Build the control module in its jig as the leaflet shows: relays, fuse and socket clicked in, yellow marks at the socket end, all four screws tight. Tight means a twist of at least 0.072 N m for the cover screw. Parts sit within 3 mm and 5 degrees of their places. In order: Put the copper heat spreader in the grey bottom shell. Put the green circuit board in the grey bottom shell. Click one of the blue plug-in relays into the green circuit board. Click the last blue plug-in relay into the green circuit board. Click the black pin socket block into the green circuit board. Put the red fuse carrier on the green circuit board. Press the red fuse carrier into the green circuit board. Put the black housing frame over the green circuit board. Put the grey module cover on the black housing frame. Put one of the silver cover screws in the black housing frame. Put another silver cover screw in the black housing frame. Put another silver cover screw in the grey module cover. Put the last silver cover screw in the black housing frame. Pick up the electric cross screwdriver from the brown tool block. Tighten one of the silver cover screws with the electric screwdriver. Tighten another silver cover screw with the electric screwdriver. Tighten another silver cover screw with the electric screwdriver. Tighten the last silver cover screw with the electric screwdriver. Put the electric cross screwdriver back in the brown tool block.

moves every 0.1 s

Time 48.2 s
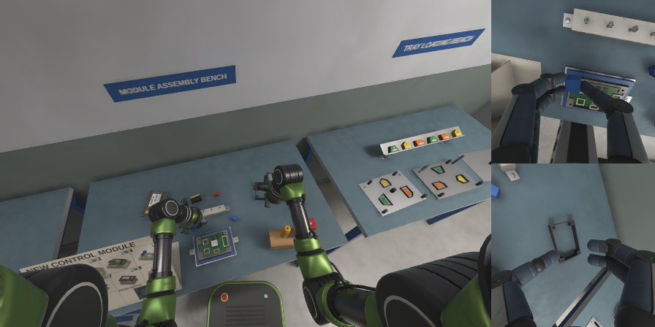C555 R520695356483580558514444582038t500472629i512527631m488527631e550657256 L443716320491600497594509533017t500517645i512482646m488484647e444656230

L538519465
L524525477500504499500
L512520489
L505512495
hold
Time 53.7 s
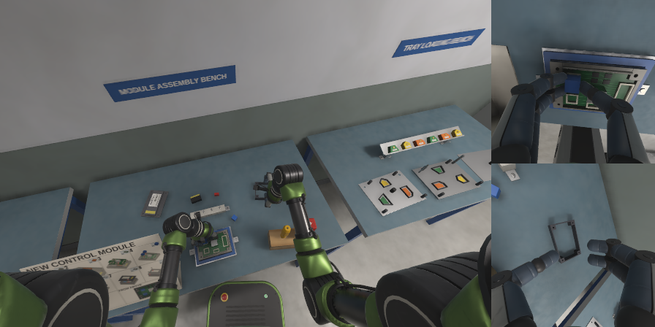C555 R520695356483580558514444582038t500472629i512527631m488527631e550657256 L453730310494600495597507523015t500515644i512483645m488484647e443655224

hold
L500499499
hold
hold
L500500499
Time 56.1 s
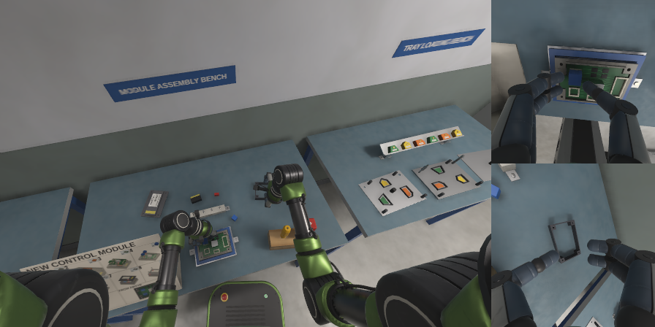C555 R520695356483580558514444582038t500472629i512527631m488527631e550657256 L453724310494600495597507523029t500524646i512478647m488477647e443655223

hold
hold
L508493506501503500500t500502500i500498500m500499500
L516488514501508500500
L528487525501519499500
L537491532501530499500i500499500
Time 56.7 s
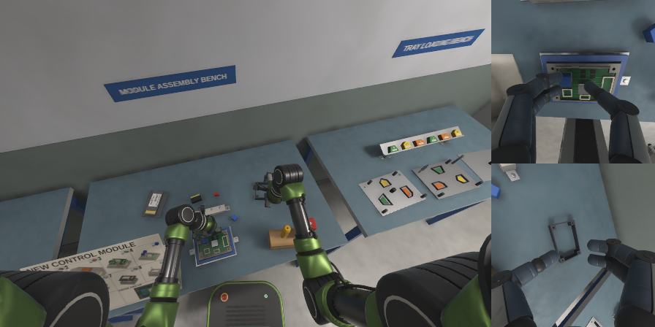C555 R520695356483580558514444582038t500472629i512527631m488527631e550657256 L458721315493600497599507511033t500526646i512476647m488476647e442656227

L540495534501538499500
L540497534502542499500
L538499532502542499500
L538501531502542499500
L539506532502542500500
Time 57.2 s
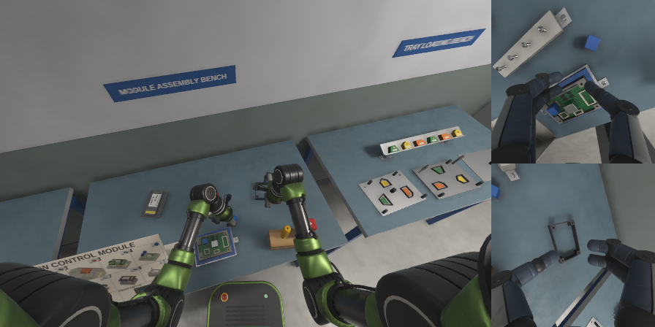C555 R520695356483580558514444582038t500472629i512527631m488527631e550657255 L474721329494600503589507454033t500526646i512476647m488476647e443658249

L538512532501540501500
L530520526501532501500
L520525516501521501500
L509520507501511500500
hold
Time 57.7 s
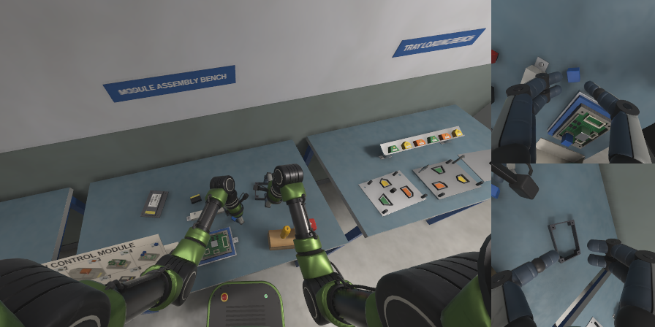C555 R520695356483580558514444582038t500472629i512527631m488527631e550657255 L484729337494600507566509426033t500526646i512476647m488476647e449655265

hold
hold
L500500499500500500500
L500500499
hold
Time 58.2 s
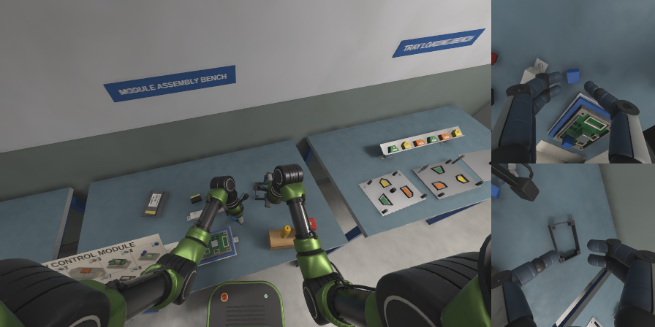C555 R520695356483580558514444582038t500472629i512527631m488527631e550657255 L484729338494600507566509425033t500526646i512476647m488476647e449655266

L500499499
hold
hold
L500500500500494500500
L501502501500488500500
L501507502500485500500
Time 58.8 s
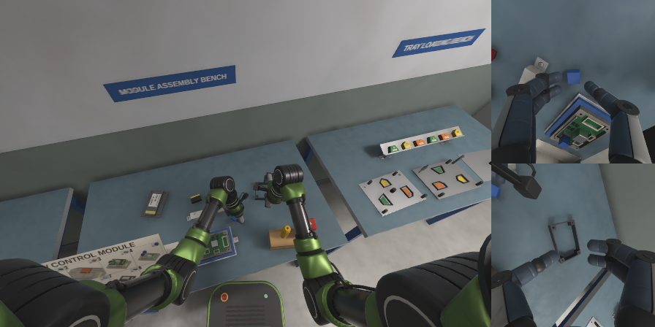C555 R520695356483580558514444582038t500472629i512527631m488527631e550657255 L484730338494600506571509430033t500526646i512476647m488476647e449655266

L501511501500486500500
L500515501500490500500
L500517500
L500513499
hold
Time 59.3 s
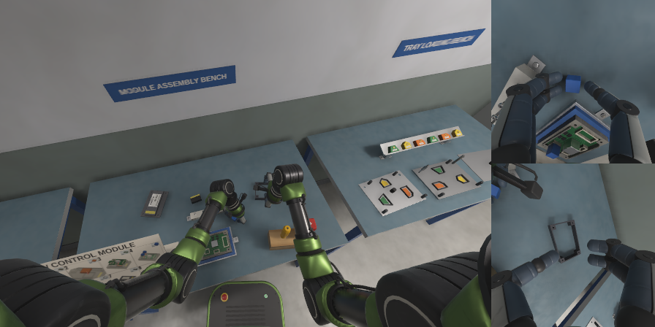C555 R520695356483580558514444582038t500472629i512527631m488527631e550657255 L484736338493600505579509439033t500526646i512476647m488476647e449655267

hold
hold
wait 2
Lt500495500i500505500m500506500
hold
Lt500495500i500505500m500506500
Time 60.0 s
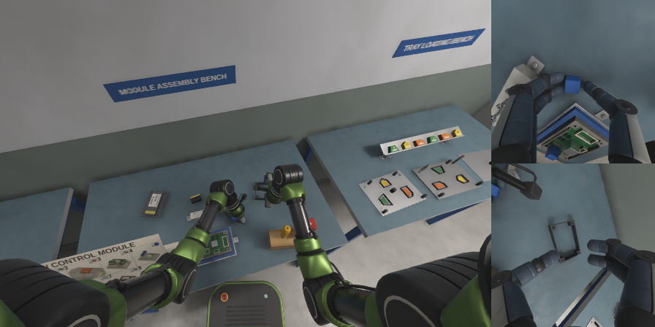C555 R520695356483580558514444582038t500472629i512527631m488527631e550657255 L484736338493600505579509439026t500522646i512479647m488479647e449655267

Lt500495500i500505500m500506500
Lt500495500i500505500m500506500
Lt500495500i500505500m500506500
Lt500497499i500502499m500503499
Lt500493497i500505498m500506497
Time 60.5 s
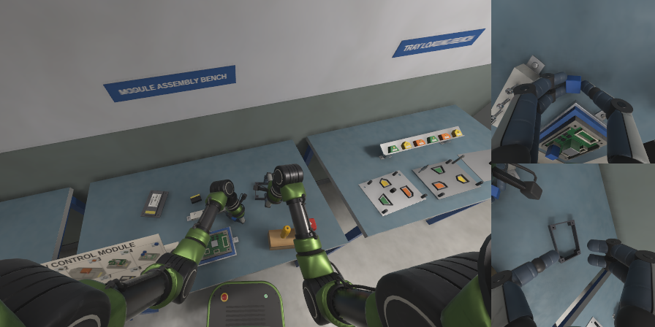C555 R520695356483580558514444582038t500472629i512527631m488527631e550657255 L484736338493600505579509439019t500519646i512482647m488484648e449655267

Lt500489495i500508497m500509496
Lt500489495
Lt500489496i500509497m500510497
hold
hold
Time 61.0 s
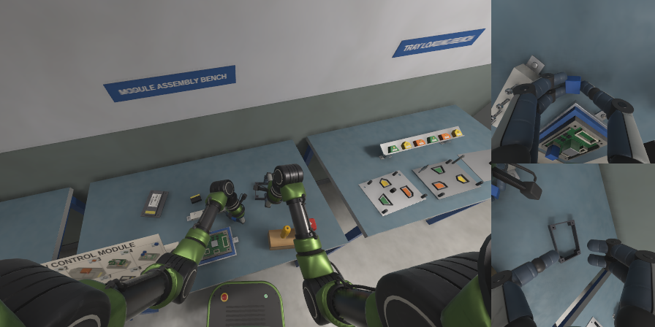C555 R520695356483580558514444582038t500472629i512527631m488527631e550657255 L484736338493600505579509439017t500518645i512483647m488484647e449655267

L499486499500498500500
L497472496500495500500
L490460486500486499500
L480457473500477499500
L469466458500468499500
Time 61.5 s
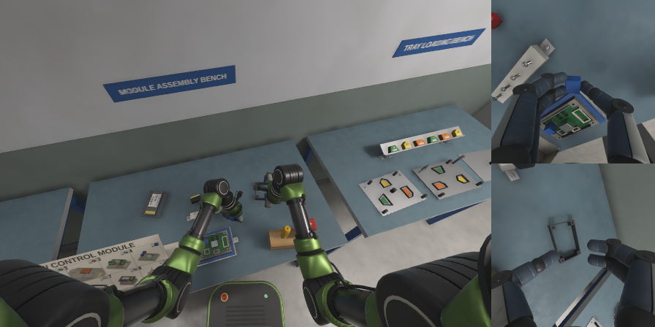C555 R520695356483580558514444582038t500472629i512527631m488527631e550657255 L480724333493600504588508453017t500518645i512483647m488484647e446656259

L463477449499463500500
L459489443499459500500
L458495442499458500500
L458499442500460501500
L460502445500465501500
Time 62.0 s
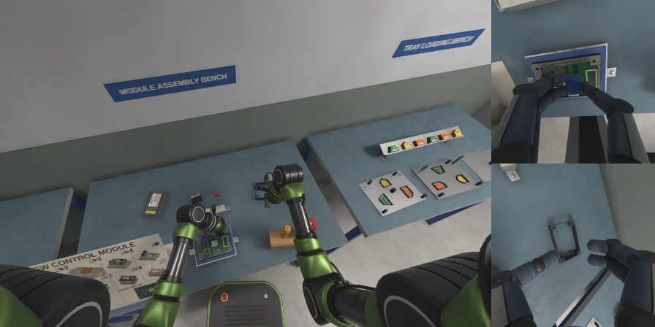C555 R520695356483580558514444582038t500472629i512527631m488527631e550657256 L464720311493600499599507507017t500518645i512483647m488484647e440656228

L467508455500474502500
L476513467500483501500
L487512481
hold
hold
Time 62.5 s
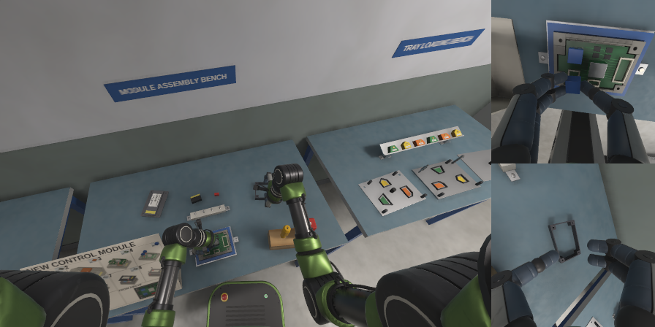C555 R520695356483580558514444582038t500472629i512527631m488527631e550657256 L456724301492600497596508526017t500518645i512483647m488484647e441652213

hold
L500500499
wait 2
L500500499500501501500
L499502499500504501500
L499504499500505502500
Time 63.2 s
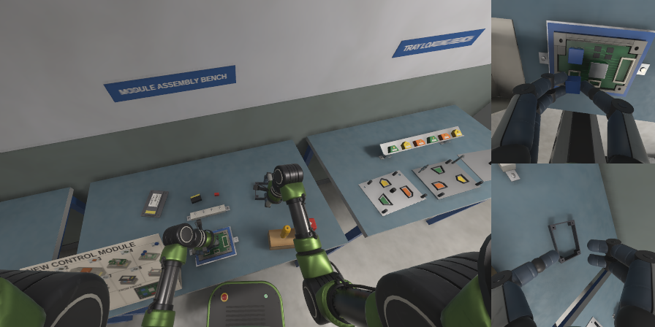C555 R520695356483580558514444582038t500472629i512527631m488527631e550657256 L456724301491600497596509525017t500518645i512483647m488484647e441652213

L498505499499505501500
L499506499
L499507499
L500507499500501500500
L500506499
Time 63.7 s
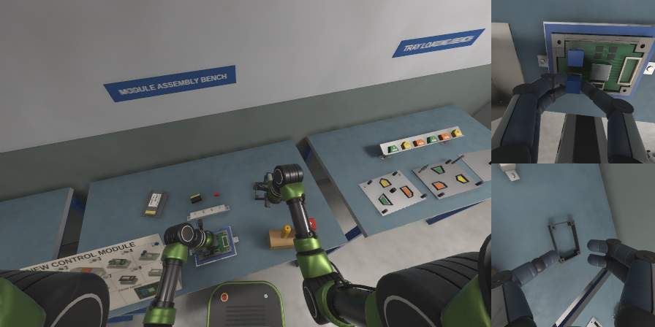C555 R520695356483580558514444582038t500472629i512527631m488527631e550657256 L455727301490599497597510521017t500518645i512483647m488484647e441653214

L500505499
L500506499
L500506499
L500506499
L500505499
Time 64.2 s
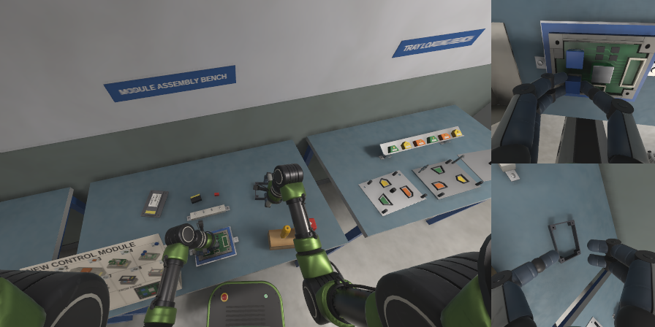C555 R520695356483580558514444582038t500472629i512527631m488527631e550657256 L455729301490599497597510520017t500517645i512483647m488484647e441653215

L500506499
L500497499
L500497499
hold
hold
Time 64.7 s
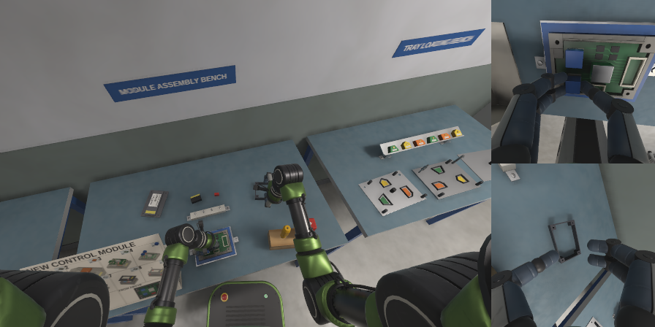C555 R520695356483580558514444582038t500472629i512527631m488527631e550657256 L455729301490599497597510520017t500518645i512483647m488484647e441653215

hold
hold
L500500499t500483493i500515494m500516493
L500503499t500473487i500523490m500524489
L500505499t500471485i500525488m500525487
L500506499i500524489
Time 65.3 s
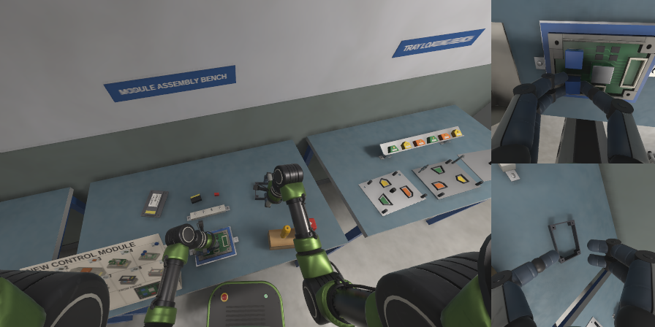C555 R520695356483580558514444582038t500472629i512527631m488527631e550657256 L455730301490599497597510520015t500517644i512484646m488485646e441653215

L500507499m500525488
L500508499
L500510498
L500512498t500472485m500524489
L500513498
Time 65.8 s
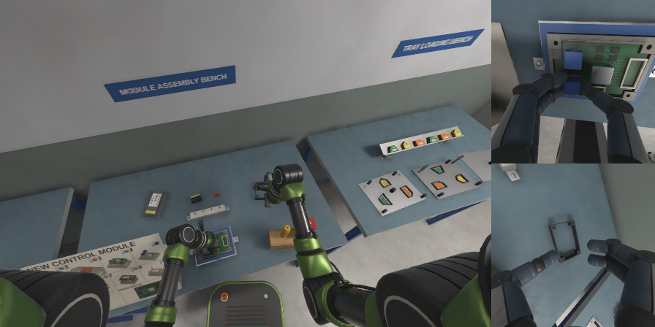C555 R520695357483580558514444582038t500472629i512527631m488527631e550657257 L455731302490599498597510520015t500515644i512483646m488484646e441653216

hold
L499511498
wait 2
L499506498500500500500
L500501498
hold
L500501499
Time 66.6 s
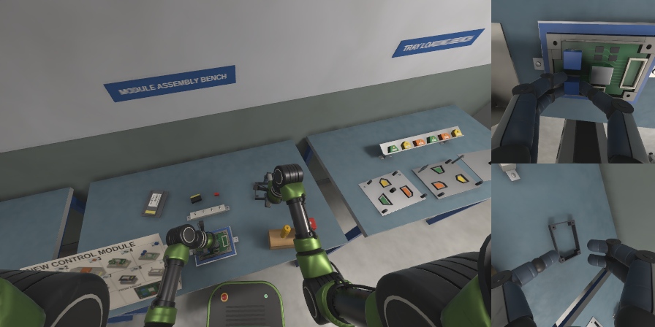C555 R520695356483580558514444582038t500472629i512527631m488527631e550657256 L455730301490599498597510520015t500515643i512483646m488484646e441653215

hold
hold
L500499499
hold
hold
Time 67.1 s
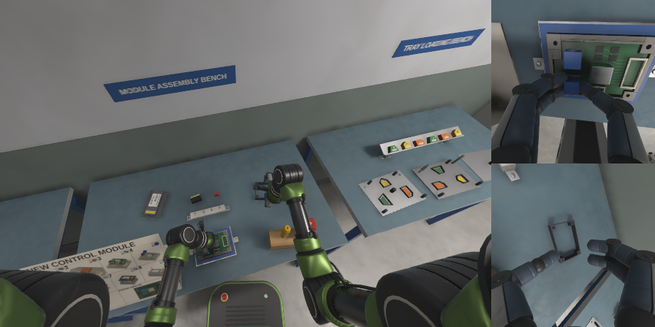C555 R520695356483580558514444582038t500472629i512527631m488527631e550657256 L456730301490599498597510520015t500515643i512483646m488484646e441653215

L500500499
Lt500476488i500521491m500522491
Lt500490496i500509497m500509497
Lt500501500i500499500m500499500
Lt500502500i500498500m500498500
Lt500502500i500497500m500497500
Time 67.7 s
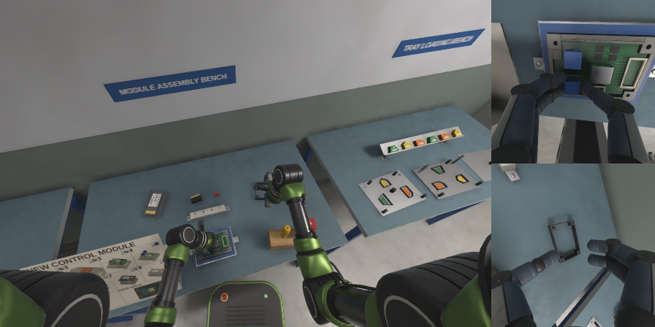C555 R520695356483580558514444582038t500472629i512527631m488527631e550657256 L456730301490599498597510520020t500517644i512480647m488482647e441653215

Lt500503500i500497500m500497500
hold
hold
Lt500502500
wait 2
L500495499501500501500
L500488499
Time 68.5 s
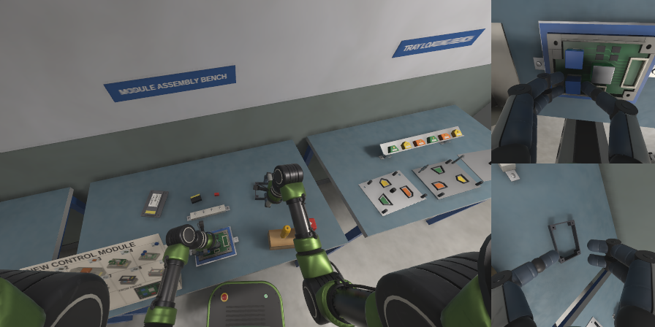C555 R520695356483580558514444582038t500472629i512527631m488527631e550657256 L456730301490599498597511520025t500521644i512478647m488479647e441653215

L500483499
L500481498m500499500
L500486498t500501501m500498500
Lt500502502i500499500
Lt500502502
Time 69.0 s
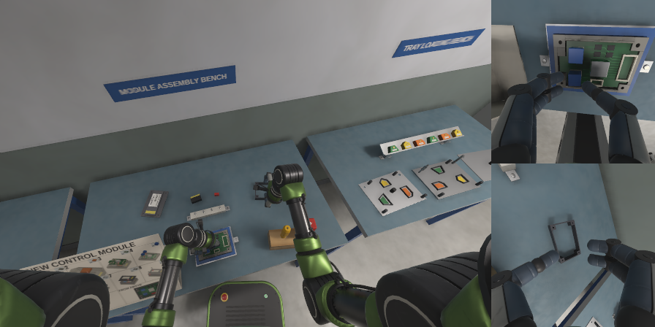C555 R520695356483580558514444582038t500472629i512527631m488527631e550657256 L455724301489599499597511520028t500522645i512477647m488477647e440652213

Lt500502501
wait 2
L497494508499504499500t500507500i500494500m500494500
L494489517499510499500t500515500i500486500m500485500
L490488529499521499500t500516500i500485500m500484500
L488491535500531499500i500489500m500489500
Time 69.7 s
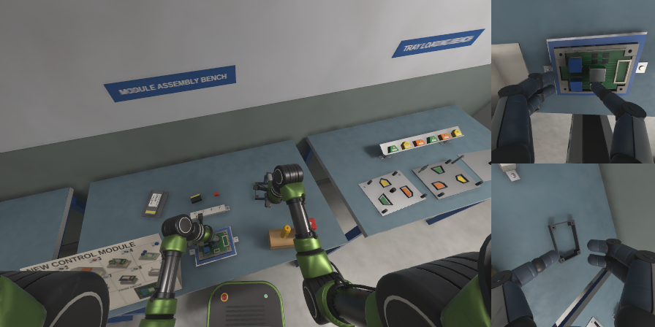C555 R520695357483580558514444582038t500472629i512527631m488527631e550657256 L453721307490599499599510506057t500538646i512464647m488464647e442654219

L487495536503538499500t500505500
L487497534507541499500
L489499529511541501500
L490499526514540502500
L491500524515539505500
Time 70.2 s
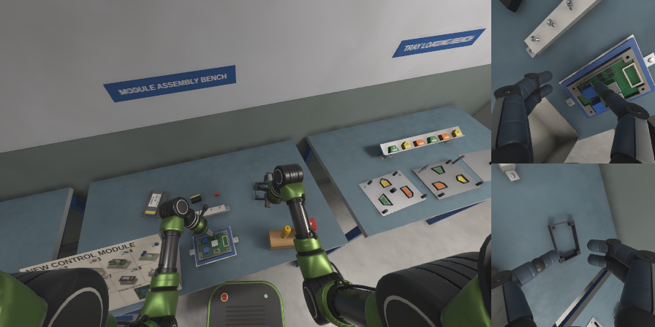C555 R520695356483580558514444582038t500472629i512527631m488527631e550657255 L449720320493598517587514453063t500541646i512461647m488461647e443657233

L491500524514539507500
L491500524511540509500
L492500525509540511500
L492499525506540512500
L492499525504540513500
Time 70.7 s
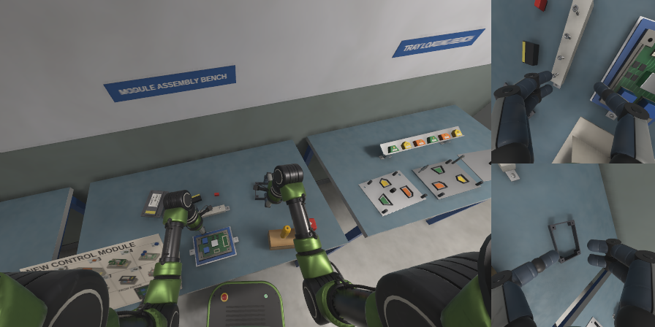C555 R520695356483580558514444582038t500472629i512527631m488527631e550657256 L445721331495594534546532417063t500541646i512461647m488461647e442658240

L491499524501540514500
L492499525500540515500
L492499525499540515500
L492500525498540515500
L491499526497540515500
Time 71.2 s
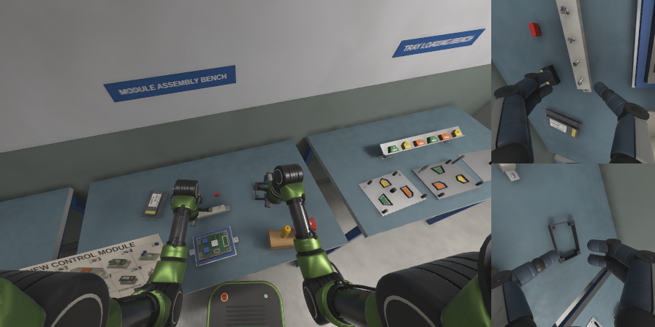C555 R520695356483580558514444582038t500472629i512527631m488527631e550657255 L441721342497593536487535407063t500541646i512461647m488461647e442657251

L491499527496540515500
L491499528494540514500
L490500528491539513500
L490502529487538510500
L490504530483537508500
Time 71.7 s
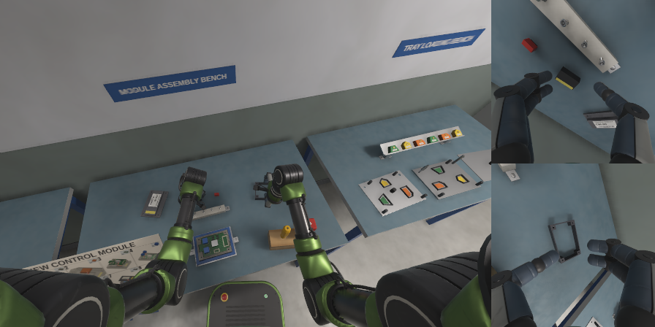C555 R520695356483580558514444582038t500472629i512527631m488527631e550657255 L437721354498597526434518428063t500541646i512461647m488461647e443655264

L490508531480536505500
L490512529479534503500
L492518522482527502500
L495521513487520501500
L498517505
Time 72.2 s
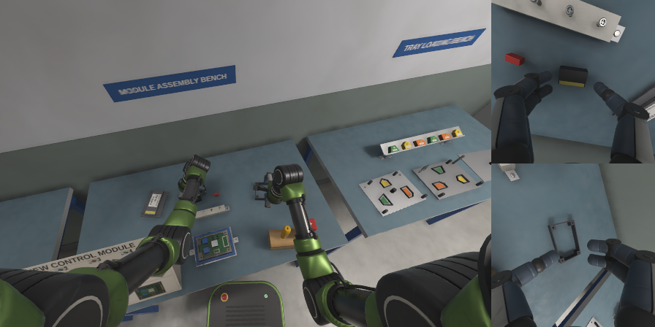C555 R520695356483580558514444582038t500472629i512527631m488527631e550657255 L434728363500600501409500458063t500541646i512461647m488461647e445648286

L500509501498506500500
L500502499500502500500
hold
hold
hold
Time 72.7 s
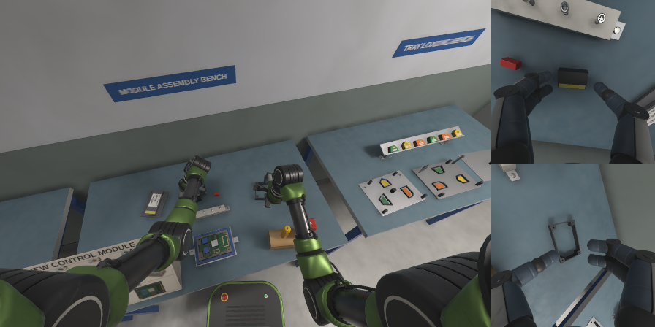C555 R520695356483580558514444582038t500472629i512527631m488527631e550657255 L434730363500600500408500461063t500541646i512461647m488461647e445647288

hold
hold
L501506500
L501512500
L501517501
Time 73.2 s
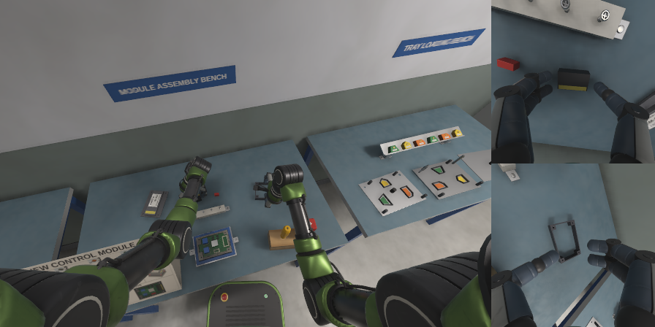C555 R520695356483580558514444582038t500472629i512527631m488527631e550657255 L434732364500600500408500461063t500541646i512461647m488461647e445646289

L501517500
L500512499
hold
L500501499
hold
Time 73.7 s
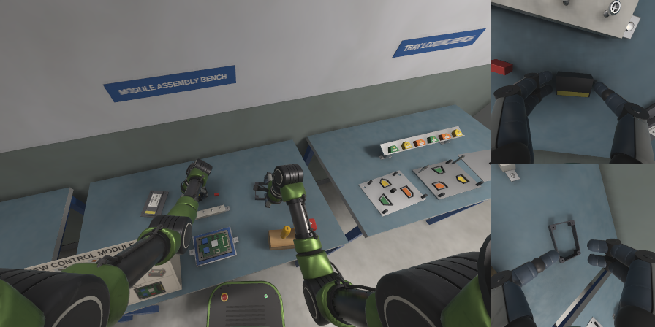C555 R520695356483580558514444582038t500472629i512527631m488527631e550657255 L434736364500600500408500461063t500541646i512461647m488461647e445644292

hold
hold
Lt500495500i500505500m500505500
hold
Lt500495500i500505500m500505500
Lt500495500i500505500m500505500
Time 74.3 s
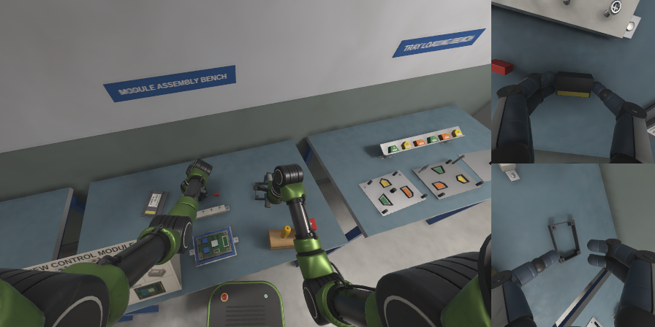C555 R520695356483580558514444582038t500472629i512527631m488527631e550657255 L434736364500600500408500461054t500536646i512465647m488465647e445644292

Lt500495500i500505500m500505500
Lt500495500i500505500m500505500
Lt500497499i500502499m500502499
Lt500490497i500507498m500507498
Lt500484495i500512497m500512497
Lt500483495i500513497m500513497
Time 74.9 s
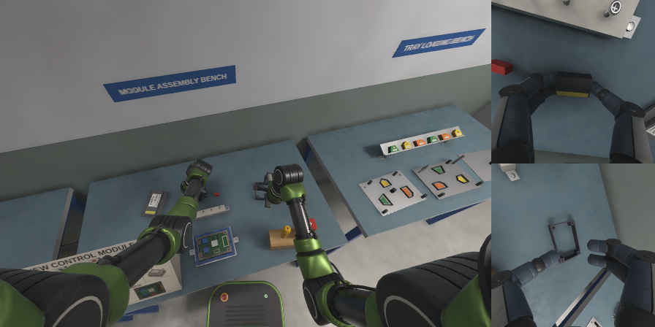C555 R520695356483580558514444582038t500472629i512527631m488527631e550657255 L434736364500600500408500461047t500532645i512468646m488468646e445644292

Lt500484496i500514497m500514497
hold
hold
L500486498501502500500
L502473496501505500500
L510461487501515500500
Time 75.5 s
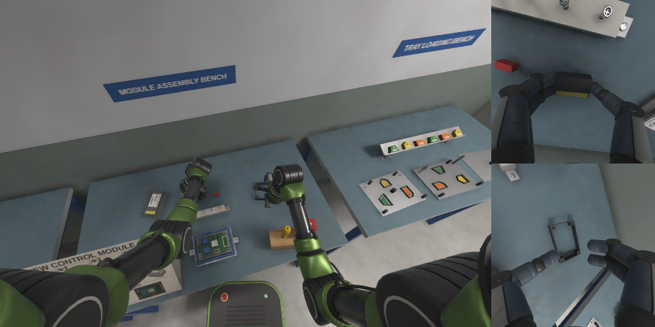C555 R520695356483580558514444582038t500472629i512527631m488527631e550657255 L434733364500600500407500463047t500532645i512468646m488468646e445646289

L519458475500525500500
L527465463500534501500
L532476456500539501500
L533488454500541501500
L533495456499542500500
